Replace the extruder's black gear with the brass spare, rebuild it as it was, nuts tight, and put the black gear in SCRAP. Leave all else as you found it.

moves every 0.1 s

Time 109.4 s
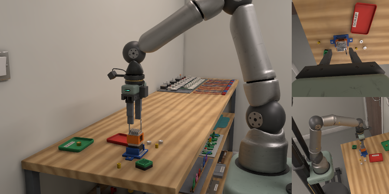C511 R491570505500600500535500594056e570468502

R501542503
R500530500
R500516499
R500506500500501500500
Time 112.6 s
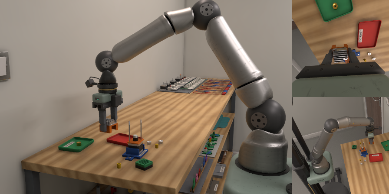C511 R467578508500600500552500585047e549479512

R492533501500505500500
R495533501500505500500
R497531500500504501500
R499525500500503501500
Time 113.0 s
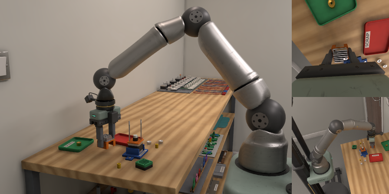C511 R465592508500600500558500582047e542484514

R500518500e492508505
R500513500e494506505
R500508500e496503502
Re498502500
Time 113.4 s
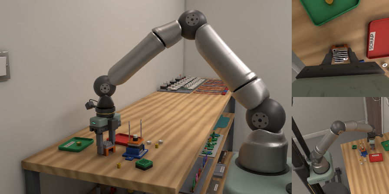C511 R465597508499600500558500581047e539487516

R500501500500500500510
R500500500500500500509
hold
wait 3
R500491500
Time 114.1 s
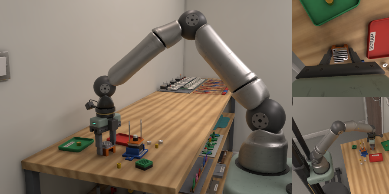C511 R465597508500600500558500581056e539487516

R500480500500499500500
R501468500500489500500
R501460500500477500500
R504457500500466500500
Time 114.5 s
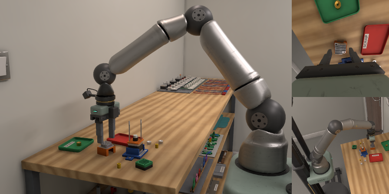C511 R465584508499600500543500590056e545482515

R508458499500456499472e521489506
R515461499500452499500e525489506
R522465499500452500500e529487503
R530473497500451500500e534484499
